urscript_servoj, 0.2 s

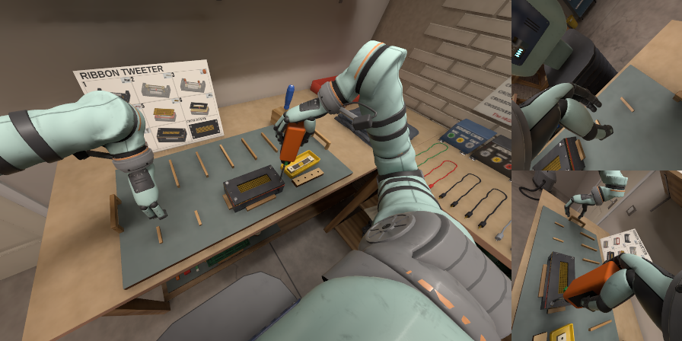R joints 24 63 26 131 139 -125 43, 362 -307 239, 4 0 -100, 67 74 3, 36, tips 11 13 104, 17 61 105, 3 62 105. L joints 99 38 -80 95 153 -109 -69, 413 36 137, 24 0 -97, 97 0 24, 37, tips 13 -15 104, 18 -64 105, 3 -65 106. Torso joints 235. Base. Camera 133 -45 515, 52 -37 -77, -51 -86 7
servoj([0.4261, 1.0916, 0.4583, 2.2835, 2.4217, -2.1865, 0.7458]) # right
rq_move(141) # right
set_thumb([0.011, 0.013, 0.104]) # right
set_index([0.017, 0.061, 0.105]) # right
set_middle([0.003, 0.062, 0.105]) # right
servoj([1.7231, 0.6621, -1.3896, 1.6536, 2.6735, -1.9006, -1.2128]) # left
rq_move(137) # left
set_thumb([0.013, -0.015, 0.104]) # left
set_index([0.018, -0.064, 0.105]) # left
set_middle([0.003, -0.065, 0.106]) # left
set_torso([0.235])
set_base([0.000, 0.000, 0.0000])

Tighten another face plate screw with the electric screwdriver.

servoj([0.4423, 1.1049, 0.4514, 2.2722, 2.4480, -2.1971, 0.7447]) # right
rq_move(189) # right
set_thumb([0.015, 0.041, 0.097]) # right
set_index([0.017, 0.043, 0.100]) # right
set_middle([0.004, 0.051, 0.102]) # right
servoj([1.7240, 0.6646, -1.3890, 1.6574, 2.6738, -1.8998, -1.2115]) # left
set_thumb([0.013, -0.014, 0.105]) # left
set_base([0.000, 0.000, -0.0002])
